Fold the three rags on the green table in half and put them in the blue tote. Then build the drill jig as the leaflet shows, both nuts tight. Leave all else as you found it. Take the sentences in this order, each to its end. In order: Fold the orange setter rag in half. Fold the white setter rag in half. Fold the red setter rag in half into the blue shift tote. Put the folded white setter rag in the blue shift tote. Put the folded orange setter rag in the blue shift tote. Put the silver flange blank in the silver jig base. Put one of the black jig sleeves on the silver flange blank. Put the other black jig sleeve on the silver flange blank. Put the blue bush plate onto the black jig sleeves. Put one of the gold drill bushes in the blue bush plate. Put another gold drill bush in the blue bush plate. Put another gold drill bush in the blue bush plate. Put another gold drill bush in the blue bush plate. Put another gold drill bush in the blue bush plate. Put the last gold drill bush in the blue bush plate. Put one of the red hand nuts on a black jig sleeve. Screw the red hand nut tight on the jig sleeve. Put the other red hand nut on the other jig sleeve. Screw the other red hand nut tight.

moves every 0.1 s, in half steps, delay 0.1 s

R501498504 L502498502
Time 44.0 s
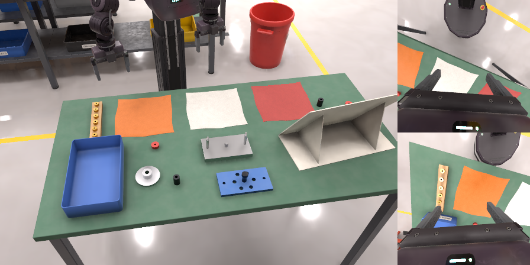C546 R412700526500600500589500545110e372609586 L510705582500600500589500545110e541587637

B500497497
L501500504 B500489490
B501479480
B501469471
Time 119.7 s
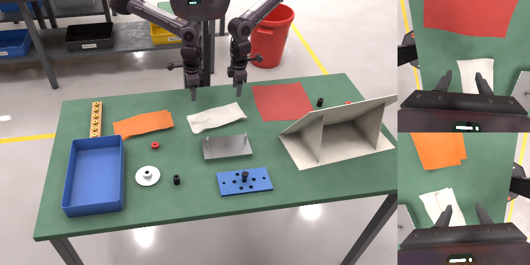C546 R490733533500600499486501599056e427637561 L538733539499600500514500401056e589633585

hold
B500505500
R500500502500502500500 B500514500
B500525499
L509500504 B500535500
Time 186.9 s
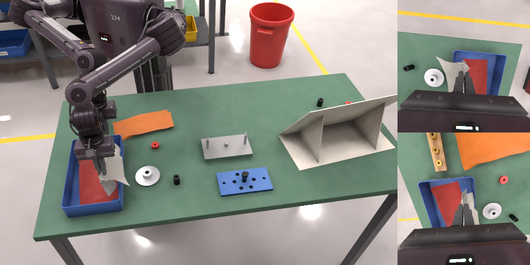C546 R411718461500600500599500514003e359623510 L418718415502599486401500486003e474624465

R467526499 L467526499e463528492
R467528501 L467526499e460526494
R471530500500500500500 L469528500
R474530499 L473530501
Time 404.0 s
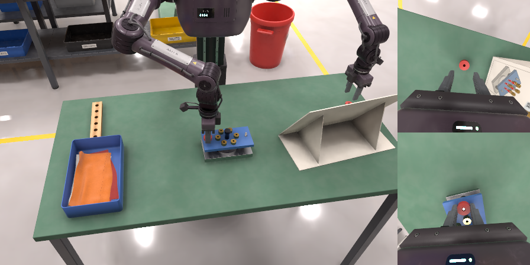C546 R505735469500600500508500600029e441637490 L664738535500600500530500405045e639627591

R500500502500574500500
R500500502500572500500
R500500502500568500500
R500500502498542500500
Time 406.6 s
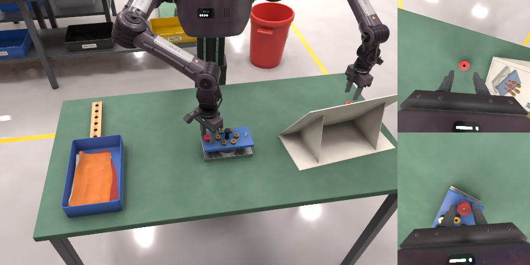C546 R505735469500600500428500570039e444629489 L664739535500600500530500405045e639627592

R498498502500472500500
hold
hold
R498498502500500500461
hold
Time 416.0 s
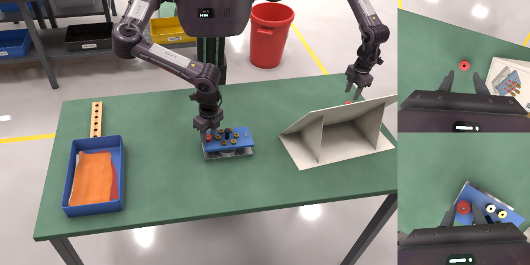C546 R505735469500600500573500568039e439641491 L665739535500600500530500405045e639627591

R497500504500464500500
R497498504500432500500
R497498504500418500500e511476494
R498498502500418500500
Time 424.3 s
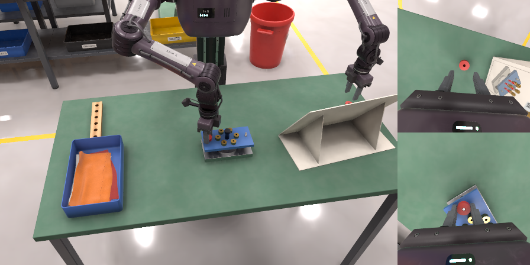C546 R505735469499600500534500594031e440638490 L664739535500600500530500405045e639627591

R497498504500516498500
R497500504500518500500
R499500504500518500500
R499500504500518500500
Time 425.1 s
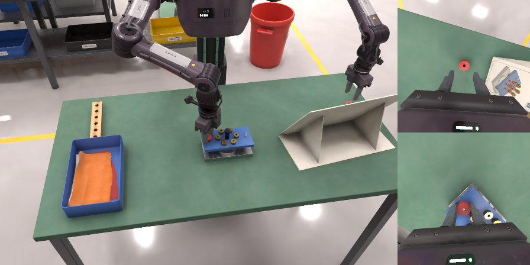C546 R505735469500600500553500585032e440640491 L664739535500600500530500405045e639627591

R497498504500516500500
hold
hold
R500498502500502500511
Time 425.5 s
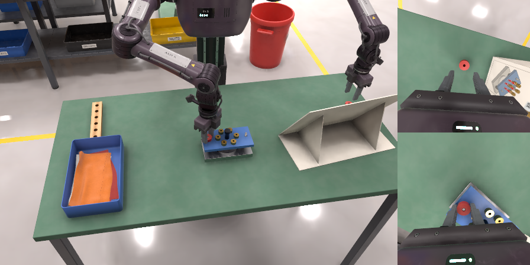C546 R505735469499600500560500580031e440641491 L664739535500600500530500405045e639627591

hold
hold
hold
hold
hold
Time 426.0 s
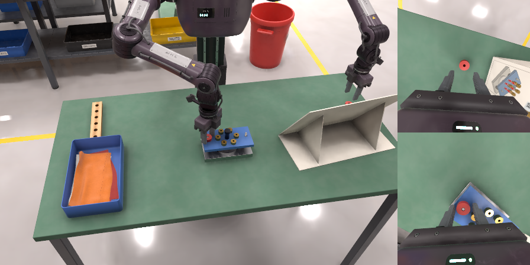C546 R505735469499600500560500580042e440641491 L664739535500600500530500405045e639627591

hold
R495488503e500488498
R495474503e501472496
R495456503e499458496
R491446506e495446497
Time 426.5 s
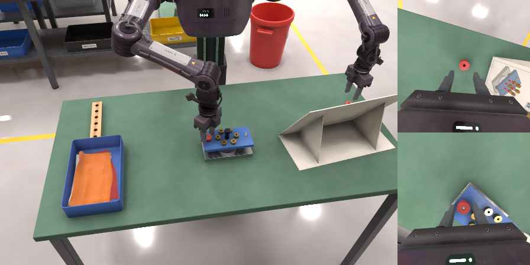C546 R505733469500600500561500580042e439638491 L664738535500600500530500405045e639626591

R472444515e477436501
R450448524500498500500e457434512
R434464531500496498500e443452521
R425480536500496498500
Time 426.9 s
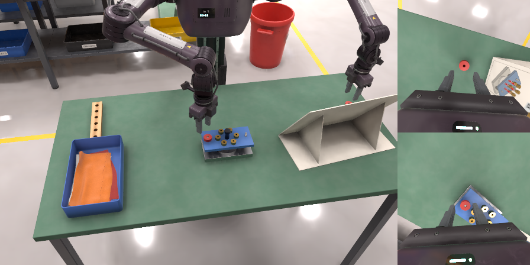C546 R499721472500600500560501580042e433624492 L665739535500600500530500405045e639627591

R421490539502496500500
R421492539502494500500
R421494537500494500500 L500504502
R421494537500496500500 L502508502
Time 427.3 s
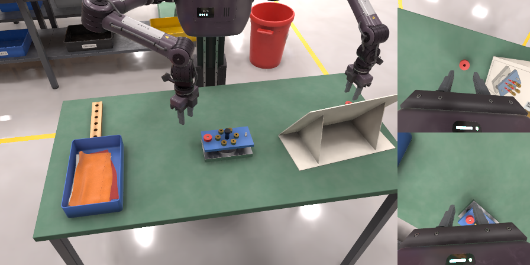C546 R482718480500600500557499582042e417621499 L664738535500600500530500405045e639626591

R421496539500496500500e433494556 L504512503
R421498539500494500500e441494559 L504518503
R421496537500492500500 L502524502
R421496537500494500500 L502526502
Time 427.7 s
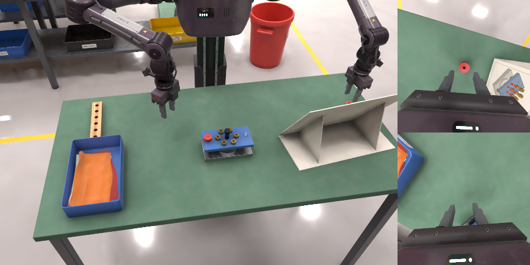C546 R465717488501600500554500584042e401620512 L665742535500600500531500405045e640627589

R419498536500494502500 L504528503
R421500535500494502500 L502528502
R432500531500494500500 L502524502
R443500527502494500500 L500520502
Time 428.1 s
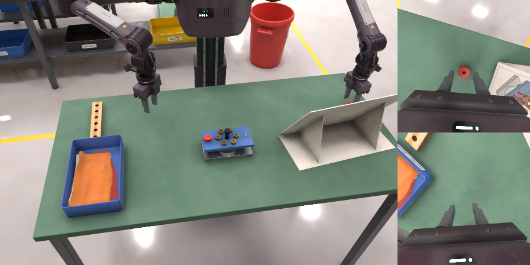C546 R448717495500600500549500587042e388623530 L666748535500600500530500405045e641628585

R457500522 L500516502
R469500514500498500500 L500510502
R484500507
L498500502
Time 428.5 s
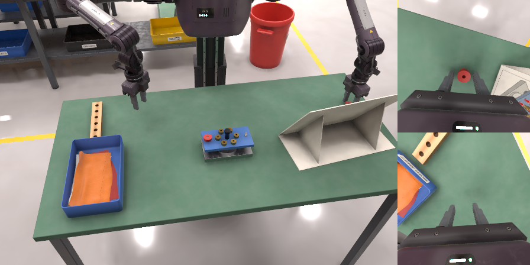C546 R438717499501600500547499588042e383626543 L666752536500600500530500405045e642629582

hold
hold
hold
hold
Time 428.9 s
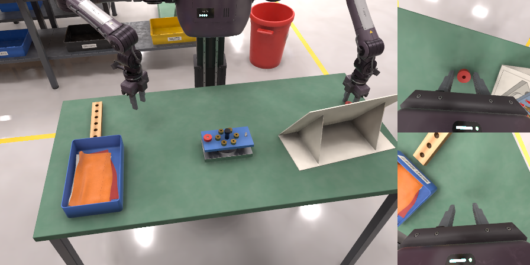C546 R438717500500600500546500589042e383626543 L666753535500600500530500405045e642629582

R497500504
hold
hold
L498498502
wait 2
L498498502500500500460
L498498502500500500460
L500498502500500500460
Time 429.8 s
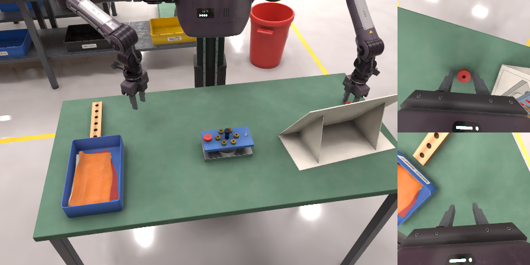C546 R438717500500600500547500589042e383626544 L666752536500600500530500405045e642629582

hold
L498498502500500498467
hold
hold
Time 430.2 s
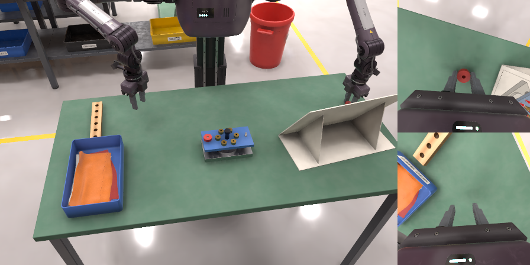C546 R438717500500600500547500589042e383626544 L666752535500600500530500405030e642629582

hold
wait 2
L498484502
L498468502
L491450502500498502500
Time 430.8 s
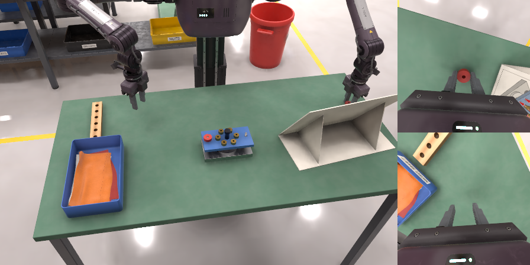C546 R438717500500600500547500589042e383626544 L666751535500600500530500405030e642628582

L483438503
L467428499500496500500
L448424495500494500500
L430434492500494500500
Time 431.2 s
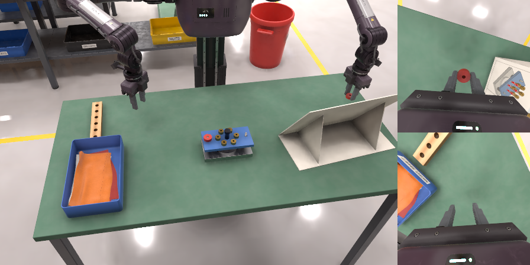C546 R438717500500600500547500589042e383626544 L662739535500600500532500405030e639626591

L415450489500492500500
R498500502 L407466487500490502500e495502515
Re500498498 L405478487500490502500e497510505
L403486484500488500500
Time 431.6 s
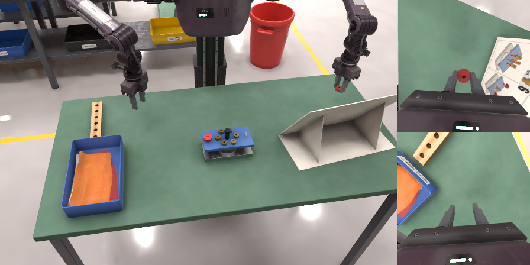C546 R438717500501600500547499589042e383625543 L645727533500600500538500408030e636625598

L402490488502488500500
L401490484500488502500
L401494484500488502500
L401496484500488500500
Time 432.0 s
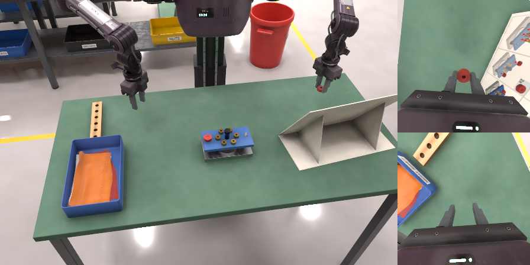C546 R438717500501600500547500589042e383626544 L624725529500600500546500411030e638625595

L404496482500488500500
L404496480500488502500
L405496476500486500500
L406496472500486500500
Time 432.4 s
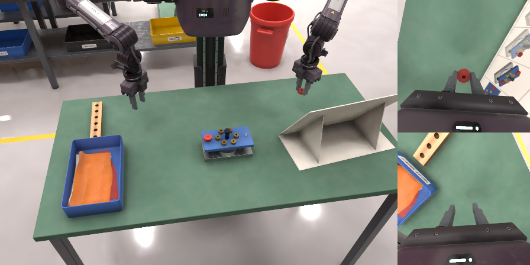C546 R438717500501600500547500589042e383626544 L602724524500600500554500416030e642627580

L406496471500486502500
L409498467500484502500e483512366
L412498462500484500500e469510361
L413496456500484500500e456510366
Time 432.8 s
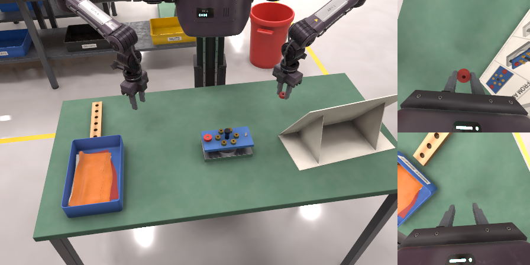C546 R438717500500600500547500589042e383626544 L581723517499600500563500423030e642631552

L412500453500482502500e442500374
L417498446500482500500e431478378
L424496444500482500500e425478397
L429498437500480500500e429486416
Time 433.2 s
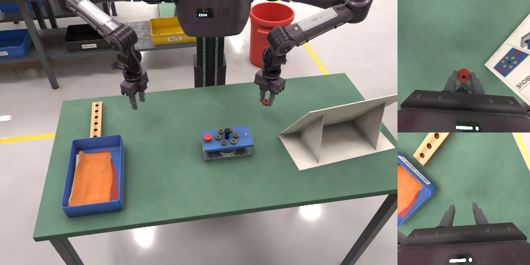C546 R437717500501600500547500589042e383626544 L563723505500600500573500431030e630630523

L435500429500478502500e429486430
L447500422498478502500e432484443
L458500418498478502500e444490456
Re501500494 L466506428500482502500e450500467
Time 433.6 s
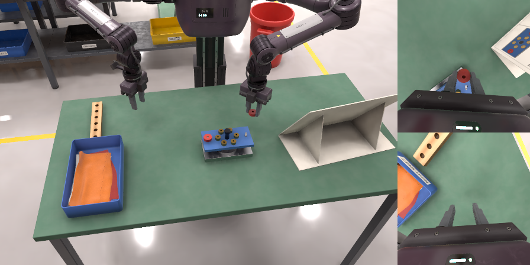C546 R437717500501600500547499589042e383626544 L548723489500600500583500444030e614627507

L477514442500486500500
L488520461498490500500
L492520478
L499514494
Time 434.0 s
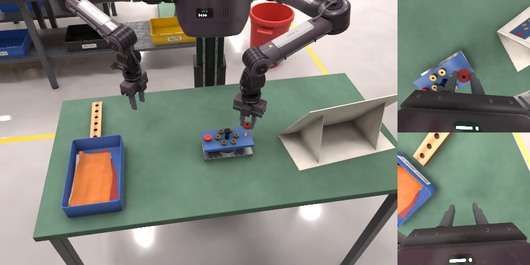C546 R437717500501600500547499589042e383626544 L542726476500600500589500454030e605628501

hold
hold
hold
hold
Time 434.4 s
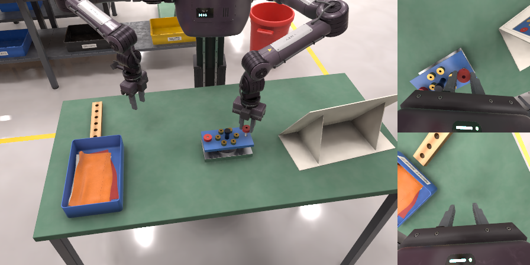C546 R437717500501600500547499589042e383626544 L542728474500600499589500454030e605629501

hold
hold
R502498502 L505500503
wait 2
L502498502500498500500
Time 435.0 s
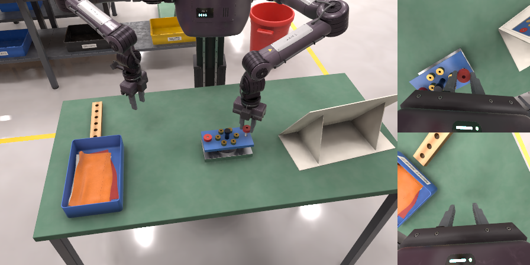C546 R437717500501600500547499589042e383626544 L542728475500600499589500454030e605629501

hold
L502500502
L500502502502500500500
L500504502
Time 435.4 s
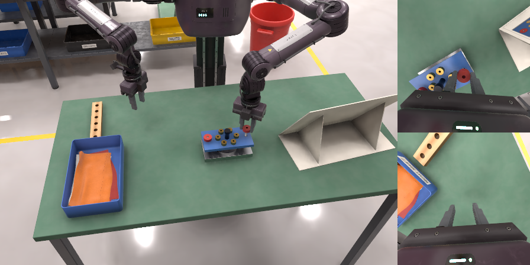C546 R437717500501600500547499589042e383626544 L542728475500600500589500455030e605629501

L500504502
L502504502
L502504500
L502504500
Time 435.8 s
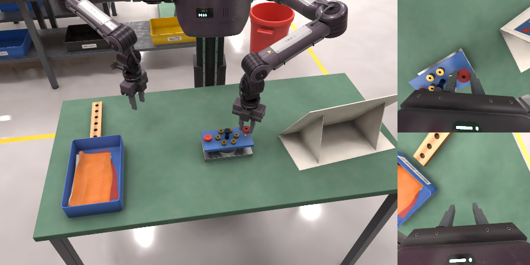C546 R437717500501600500547499589042e383626544 L542730475500600501589501455030e604630501

L502504502
L504504503
L504504503
L502504502
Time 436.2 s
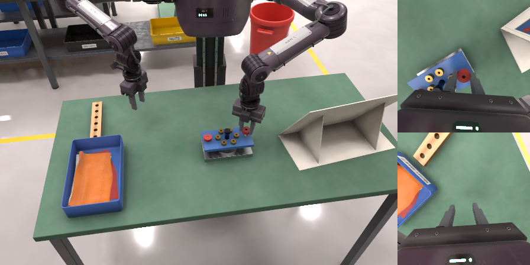C546 R437717500501600500547499589042e383626544 L542731474500600501589500455030e604630501

L502504502
L502504502
L502504502
L502504502
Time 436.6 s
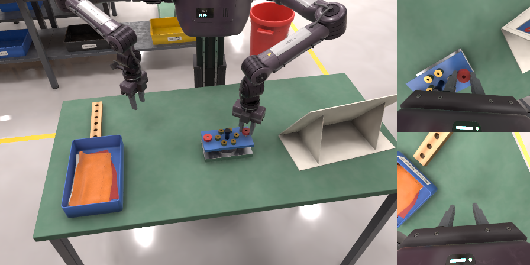C546 R437717500501600500547499589042e383626544 L542732474500600501589501455030e604631500

L502504502
L502504502
L502504502
L502504502
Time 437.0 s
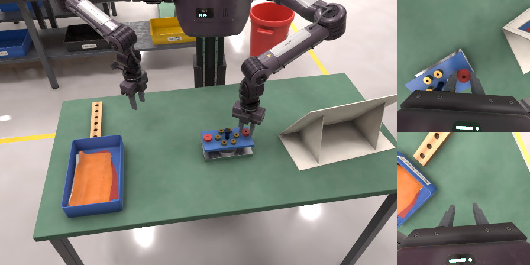C546 R437717500501600500547499589042e383626544 L542733474500600501589501455030e603632500

L502504502
L502504502
L502504502
L502504502500500500500
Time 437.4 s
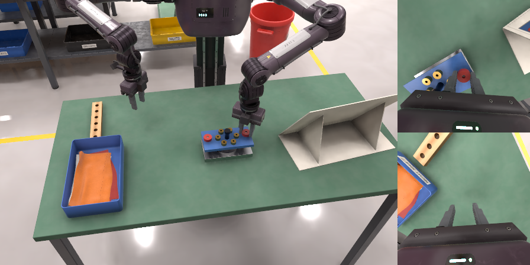C546 R437717500501600500547500589042e383626544 L542734475500600500589500455029e603632500

L502498502
hold
hold
hold
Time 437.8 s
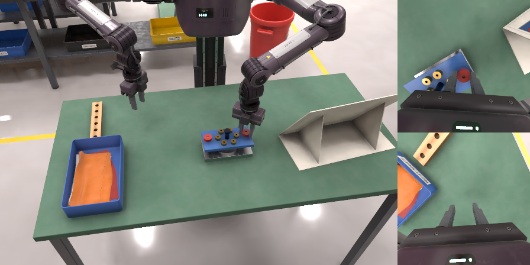C546 R437717500501600500547499589042e383626544 L542734475500600501589500455029e603632500

hold
hold
L502500502500506500500
L502502502500532500500
L502504502500558500500
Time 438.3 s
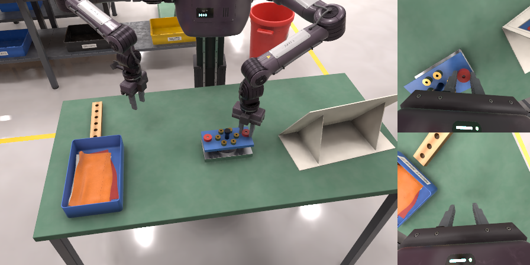C546 R437717500501600500547500589042e383626544 L542734475500600501587500450029e603632500

L502504502500570500500
L502504502500572500500
L502502502500572500500
L502504502500572502500
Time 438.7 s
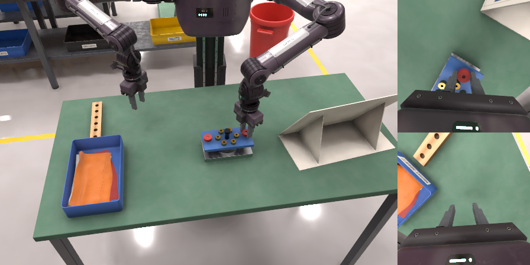C546 R437717500501600500547500589042e383626544 L542734475500600501551500414029e602630500

L502504502500572502500
L502502502500570500500
L502502502500570500500
L502504502500572500500
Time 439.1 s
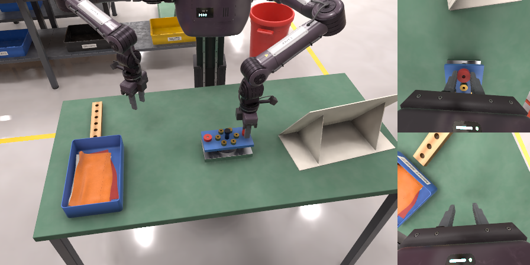C546 R437717500501600500547499589042e383626544 L542734475500600501500501400029e601627499

L502504502500572500500
L502504502500570500500
L502502500500572500500
L502502500500566500500
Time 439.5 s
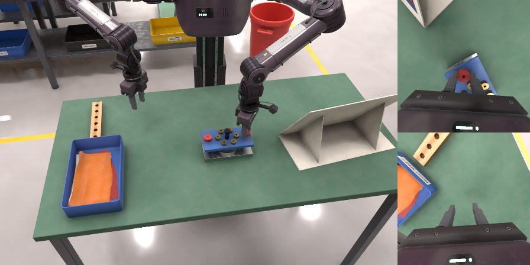C546 R437717500501600500547500589042e383626544 L542734475500600500449500414029e599624498

L502502500500538500500
L502502500500512500500
hold
hold
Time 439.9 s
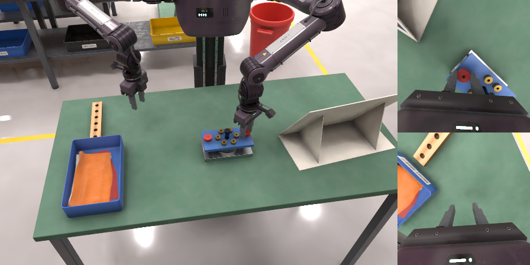C546 R437717500501600500547500589042e383626544 L542734475500600500430501429029e598623498

L502500502
hold
hold
hold
L502498502
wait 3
L502498502500500500510
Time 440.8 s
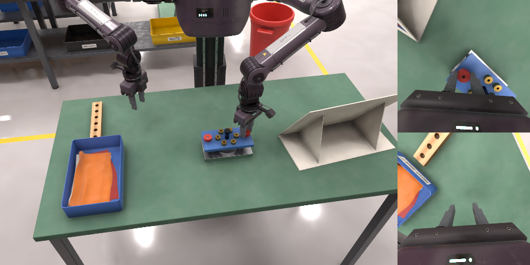C546 R437717500501600500547499589042e383626544 L542734475500600500430500429029e599623498

hold
hold
hold
hold
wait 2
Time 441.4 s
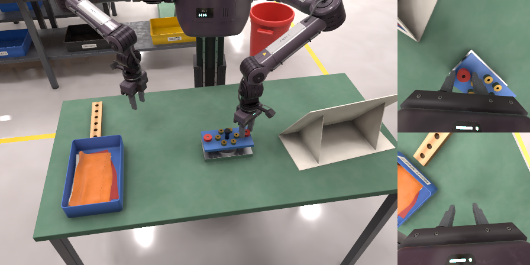C546 R437717500501600500547499589042e383626544 L542734475500600500430501429039e599622498

L502502502500476500500
L502504500500442500500
L502502500500424500500
L504500503498420500500
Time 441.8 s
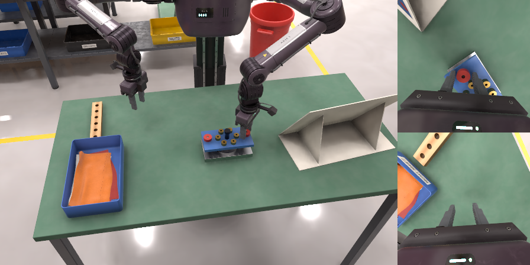C546 R437717500501600500547499589042e383626544 L542735474500600501453501412039e599625498

L504500503498420500500e506516501
L502500502500418500500
L502498502500418500500
L504498503500420500500
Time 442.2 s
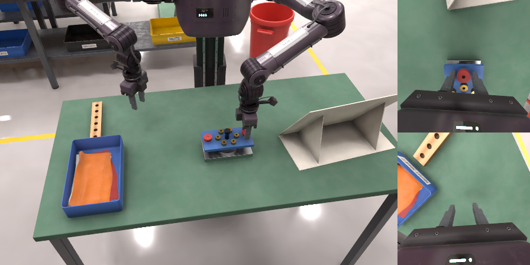C546 R437717500501600500547499589042e383626544 L542735475500600500513500401039e601629499

L502500502500420500500
L502500502500420500500e504514503
L502498502500420500500
L502498502500420500500
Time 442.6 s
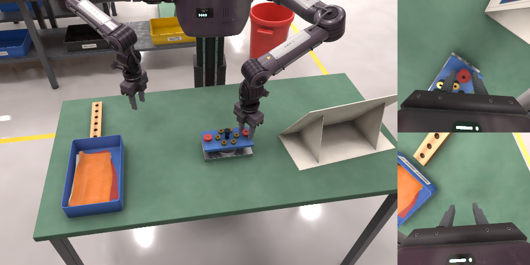C546 R437717500501600500547499589042e383626544 L542734474500600501568500427039e603633500

L502500502500444500500
L502500502500478500500
hold
L502498502498500500460
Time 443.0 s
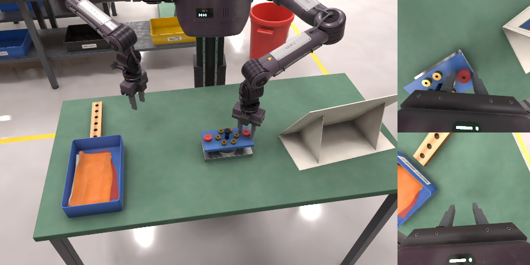C546 R437717500501600500547499589042e383626544 L542735475500600501588500453039e604636501

hold
hold
hold
hold
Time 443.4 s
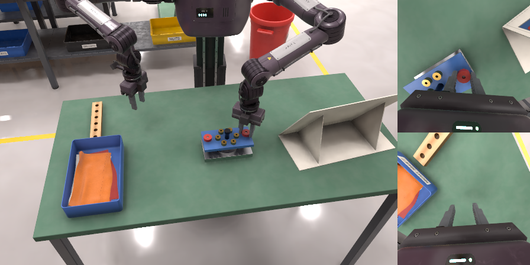C546 R437717500501600500547499589042e383626544 L542734475500600500588500453030e604636501

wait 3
L502500502500530500500
L502500502500560500500e493486494
L502500502500568500500
L502500502502570500500
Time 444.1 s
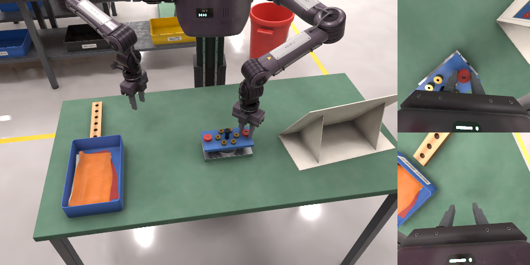C546 R437717500501600500547499589042e383626544 L542734475500600500576500434030e604635501

L502500502502570500500e491482494
L502500502500568502500
L502500502500568502500
L502500502500570500500
